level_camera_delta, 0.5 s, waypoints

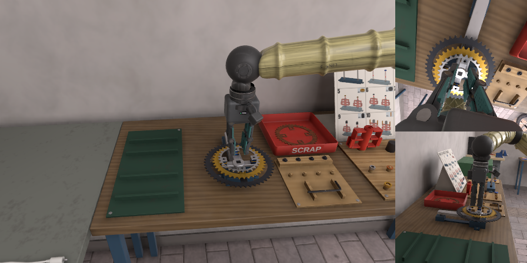R 106 448 618, 0 100 0, 100 0 7, 24. Camera 558, -1 55 84, 100 2 0

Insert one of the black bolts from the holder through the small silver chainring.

R641508549500500500491
